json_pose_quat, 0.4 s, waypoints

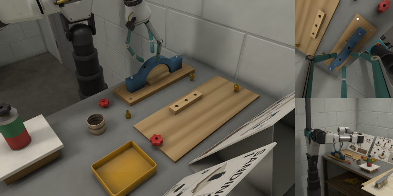R 413 128 119, 0 25 -97, -97 -25 -7, 52, tips 0 -33 199, 28 16 199, -28 16 199. Camera 1062 -261 517, -69 39 -62, 52 85 -4
{"arm": {"position": [0.413, 0.128, 0.119], "rotation": [0.101, -0.786, 0.606, 0.076], "gripper": 0.052, "thumb": [0.000, -0.033, 0.199], "index": [0.028, 0.016, 0.199], "middle": [-0.028, 0.016, 0.199]}}

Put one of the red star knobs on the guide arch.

{"arm": {"position": [0.427, 0.036, 0.115], "rotation": [0.149, -0.937, 0.309, -0.064], "gripper": 0.042, "thumb": [0.000, -0.028, 0.199], "index": [0.022, 0.013, 0.199], "middle": [-0.023, 0.013, 0.199]}}
